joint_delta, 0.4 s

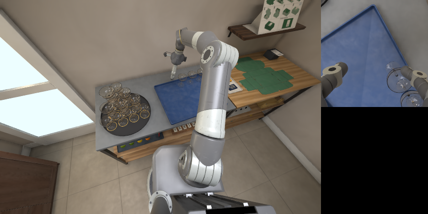R joints 17 52 28 64 -40 79 2, 762 4 224, 3 11 -99, 96 -29 0, 99, tips 0 -62 176, 30 124 157, 0 60 178, -30 123 159. Torso joints 862. Camera 10 153 858, 55 -3 -84, -5 -100 0

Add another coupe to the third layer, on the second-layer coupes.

R502627479312451573378501t500500500i500500500m500500500r500502498
